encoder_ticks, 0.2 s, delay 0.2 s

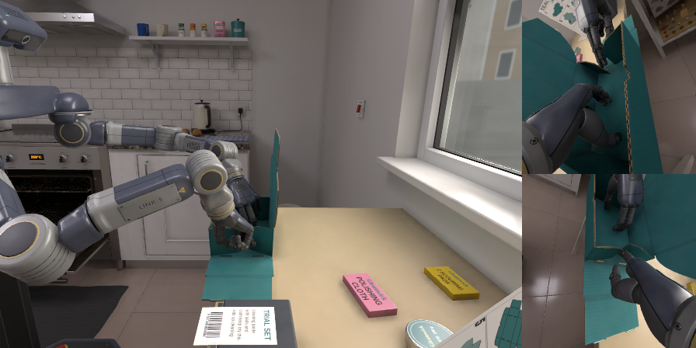R joints 30 70 -55 61 69 -87 -37, 599 -187 855, -11 -17 -98, 52 83 -20, 50, tips 28 84 88, 27 144 97, 4 153 103, -10 37 59, -21 37 55. L joints 22 82 -88 60 94 -50 -35, 640 38 838, 17 6 -98, -41 91 -2, 65, tips 14 -9 124, 23 -87 125, 7 -89 125, -9 -40 64, -21 -39 58. Torso joints 475. Base. Camera 662 -822 1231, 3 96 -26, 100 -3 1
2387,2840,1420,2747,2837,1054,1632,50,28,84,88,27,144,97,4,153,103,-10,37,59,-21,37,55,2295,2984,1041,2733,3119,1481,1649,65,14,-9,124,23,-87,125,7,-89,125,-9,-40,64,-21,-39,58,475,0,0,2048

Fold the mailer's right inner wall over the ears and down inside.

2288,2889,1415,2642,2814,1060,1676,53,28,84,88,27,143,97,5,160,93,-10,37,59,-20,37,55,2291,2980,1035,2726,3116,1480,1647,68,15,-6,125,23,-88,126,7,-88,125,-10,-40,64,-21,-39,58,474,0,0,2048
